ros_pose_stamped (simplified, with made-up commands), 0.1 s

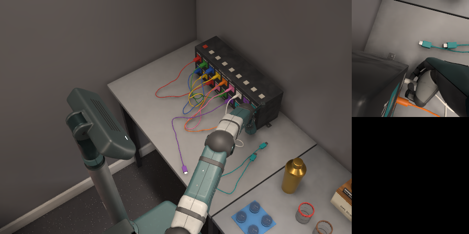R 699 394 44, 45 68 -58, -10 -60 -79, 0, tips 13 37 105, 19 57 107, 7 45 63. Base. Camera -132 -382 1497, 31 54 -78, 83 -55 -6
pose: {position: {x: 0.6990, y: 0.3942, z: 0.0438}, orientation: {x: -0.876, y: 0.149, z: -0.187, w: 0.420}}
gripper: {position: 0.0000}
thumb: {thumb_x: 0.0133, thumb_y: 0.0365, thumb_z: 0.1050}
index: {index_x: 0.0186, index_y: 0.0566, index_z: 0.1074}
middle: {middle_x: 0.0066, middle_y: 0.0450, middle_z: 0.0630}
base: {forward: 0.0000, left: 0.0000, turn_left: 0.000}

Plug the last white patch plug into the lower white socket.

pose: {position: {x: 0.7081, y: 0.3961, z: 0.0457}, orientation: {x: -0.875, y: 0.148, z: -0.189, w: 0.421}}
thumb: {thumb_x: 0.0191, thumb_y: 0.0487, thumb_z: 0.0990}
index: {index_x: 0.0214, index_y: 0.0433, index_z: 0.0994}
middle: {middle_x: 0.0066, middle_y: 0.0446, middle_z: 0.0630}
